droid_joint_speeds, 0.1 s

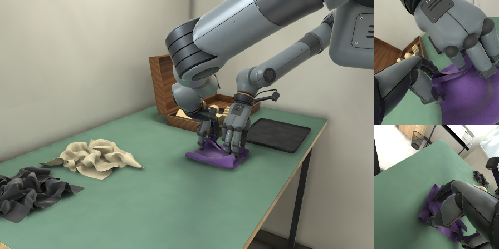R joints 29 65 -71 118 70 -39 -36, 376 -138 815, -1 -8 -100, 3 100 -8, 53, tips 17 12 124, 27 81 125, 6 81 125, -13 40 67. L joints 56 17 -84 73 87 -33 -37, 484 -138 806, -1 -7 -100, 2 100 -7, 52, tips 17 -12 123, 27 -81 124, 6 -81 125, -13 -41 66. Torso joints 761. Base. Camera 43 745 1224, 48 -81 -34, -85 -52 4

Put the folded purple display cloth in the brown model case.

[-0.02, 0.10, 0.02, -0.01, 0.13, 0.04, -0.15, 0.45, 0.000, 0.000, 0.000, 0.000, 0.000, 0.000, 0.000, 0.000, 0.000, 0.000, 0.000, 0.000, 0.04, -0.16, -0.02, -0.15, 0.01, 0.01, 0.02, 0.46, 0.000, 0.000, 0.000, 0.000, 0.000, 0.000, 0.000, 0.000, 0.000, 0.000, 0.000, 0.000, -0.001, 0.000, 0.000, 0.00]
